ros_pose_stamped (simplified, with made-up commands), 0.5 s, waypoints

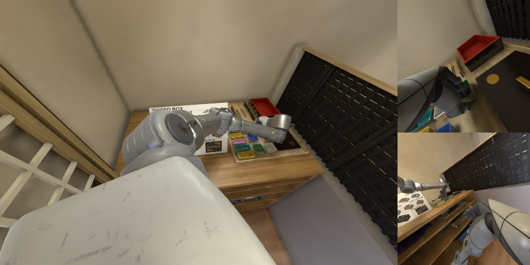R 138 -165 56, 0 85 -52, 99 8 14, 104, tips 9 -10 133, 25 112 135, 6 113 135, -11 113 131. L 728 441 34, 3 9 -100, -31 -95 -9, 14, tips 16 -36 134, 25 -66 136, 7 -66 135, -11 -43 71. Base. Head 64 48. Camera 87 72 695, 29 60 -75, 90 -43 0
right_pose: {position: {x: 0.1384, y: -0.1654, z: 0.0556}, orientation: {x: -0.565, y: -0.665, z: -0.374, w: 0.315}}
right_gripper: {position: 0.1037}
right_thumb: {thumb_x: 0.0088, thumb_y: -0.0100, thumb_z: 0.1331}
right_index: {index_x: 0.0249, index_y: 0.1123, index_z: 0.1349}
right_middle: {middle_x: 0.0065, middle_y: 0.1127, middle_z: 0.1353}
right_ring: {ring_x: -0.0114, ring_y: 0.1131, ring_z: 0.1313}
left_pose: {position: {x: 0.7276, y: 0.4407, z: 0.0343}, orientation: {x: -0.987, y: 0.155, z: -0.008, w: 0.045}}
left_gripper: {position: 0.0137}
left_thumb: {thumb_x: 0.0161, thumb_y: -0.0357, thumb_z: 0.1340}
left_index: {index_x: 0.0254, index_y: -0.0658, index_z: 0.1356}
left_middle: {middle_x: 0.0070, middle_y: -0.0656, middle_z: 0.1354}
left_ring: {ring_x: -0.0107, ring_y: -0.0433, ring_z: 0.0712}
base: {forward: 0.0000, left: 0.0000, turn_left: 0.000}
head: {pan: 1.122, tilt: 0.844}

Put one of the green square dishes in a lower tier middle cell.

right_pose: {position: {x: 0.1381, y: -0.1650, z: 0.0558}, orientation: {x: -0.563, y: -0.665, z: -0.372, w: 0.319}}
right_thumb: {thumb_x: 0.0088, thumb_y: -0.0099, thumb_z: 0.1331}
left_pose: {position: {x: 0.7277, y: 0.4409, z: 0.0342}, orientation: {x: -0.986, y: 0.159, z: -0.007, w: 0.041}}
left_gripper: {position: 0.0000}
left_thumb: {thumb_x: 0.0178, thumb_y: -0.0448, thumb_z: 0.1341}
left_index: {index_x: 0.0244, index_y: -0.0565, index_z: 0.1338}
left_middle: {middle_x: 0.0062, middle_y: -0.0553, middle_z: 0.1320}
left_ring: {ring_x: -0.0107, ring_y: -0.0433, ring_z: 0.0706}
base: {forward: -0.0007, left: 0.0004, turn_left: -0.001}
